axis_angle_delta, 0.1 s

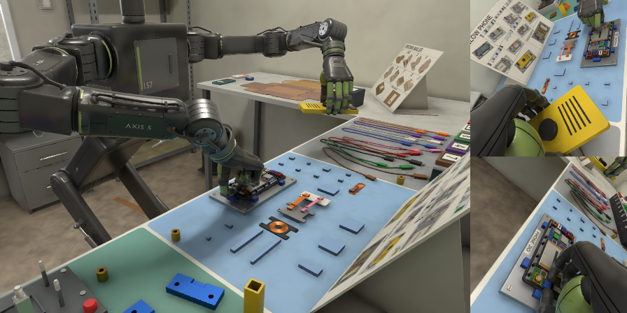R 456 -153 19, 0 1 -100, 21 98 1, 3, tips 17 33 106, 19 57 107, 7 45 63, -10 43 56, -22 42 51. L 525 230 145, -2 -1 -100, -53 85 0, 67, tips 16 -7 124, 21 -90 125, 4 -90 125, -12 -90 122, -27 -85 109. Base. Camera 784 -699 388, -48 78 -40, 85 52 1

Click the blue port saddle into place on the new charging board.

right position: 0.0 0.0 0.2; rotation: -0.91 0.42 0.01 0.2; gripper: 0.4; thumb: 0.0 0.0 0.0; index: 0.0 0.2 0.1; middle: 0.0 0.0 0.0; ring: 0.0 0.0 0.0; little: 0.0 0.0 0.0
left position: 0.0 0.0 0.0; gripper: 5.2; thumb: 0.5 -6.2 -2.4; index: -0.1 3.7 -0.6; middle: 0.0 2.1 -0.3; ring: 0.1 1.0 0.0
base: 0.0 0.0 0.0
